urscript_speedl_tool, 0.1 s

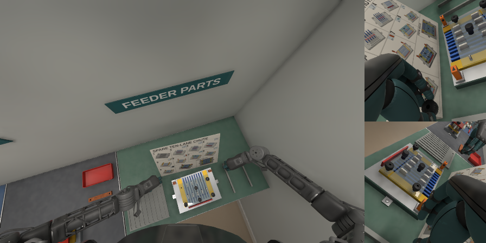R 301 854 32, 1 100 0, -93 0 -38, 28, tips 15 25 124, 24 68 125, 7 69 125, -10 40 66. L -161 862 -72, 0 100 0, -82 0 -58, 16, tips 15 -32 124, 24 -64 125, 6 -63 125, -10 -43 56. Base. Head 0 69. Camera 992, 0 93 36, 100 0 0

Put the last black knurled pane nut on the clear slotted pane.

speedl(in_tool([0.000, 0.000, 0.000, 0.00, 0.00, 0.00]), a=5) # right
rq_move(181) # right
set_thumb([0.000, 0.000, 0.000]) # right
set_index([0.000, 0.000, 0.000]) # right
set_middle([0.000, 0.000, 0.000]) # right
set_ring([0.000, 0.000, 0.000]) # right
speedl(in_tool([0.176, -0.153, 0.040, 0.00, 0.00, -0.34]), a=5) # left
rq_move(251) # left
set_thumb([0.000, 0.000, 0.000]) # left
set_index([0.000, 0.000, 0.000]) # left
set_middle([0.000, 0.000, 0.000]) # left
set_ring([0.000, 0.000, 0.000]) # left
set_base([0.000, 0.000, 0.00])
set_head([0.00, 0.00])
